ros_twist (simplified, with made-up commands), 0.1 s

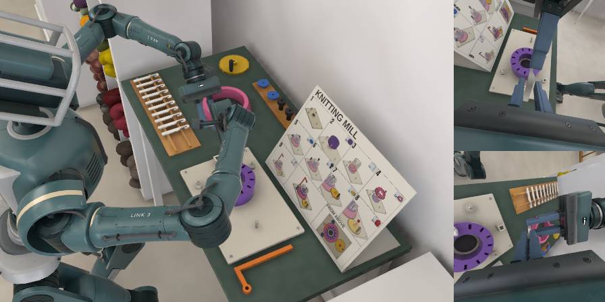R 472 33 206, -6 70 -71, -6 71 70, 4. L 470 73 177, 6 -71 -70, -100 -9 0, 20. Base. Camera 184 -861 1143, 23 63 -74, 94 -34 0

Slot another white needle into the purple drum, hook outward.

right_twist: {linear: {x: -0.020, y: -0.052, z: 0.057}, angular: {x: -0.62, y: 0.09, z: -0.42}}
right_gripper: {position: 0.000}
left_twist: {linear: {x: -0.029, y: 0.105, z: 0.006}, angular: {x: 0.24, y: 0.29, z: 0.55}}
left_gripper: {position: 0.020}
cmd_vel: {linear: {x: 0.000, y: 0.000}, angular: {z: 0.00}}
